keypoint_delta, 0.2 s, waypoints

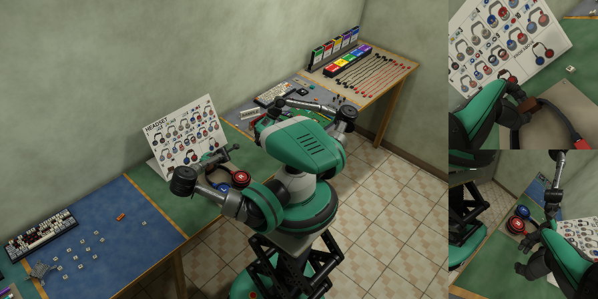R 197 1275 1366, 1 100 0, -75 1 -66, 26, tips 15 26 124, 24 68 126, 6 67 126, -10 40 66, -21 39 60. L -71 1389 1303, -3 100 6, 66 6 -75, 21, tips 15 -28 124, 23 -65 125, 6 -64 125, -10 -41 60, -21 -40 54. Base. Camera 1426, 0 70 72, 100 0 0

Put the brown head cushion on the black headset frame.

R500500500503500502496500496t500500500i500500500m500500500r500500499l500500500 L500502500490500511510502489t500495499i500502499m500503499r500500500l500500500 B500500500
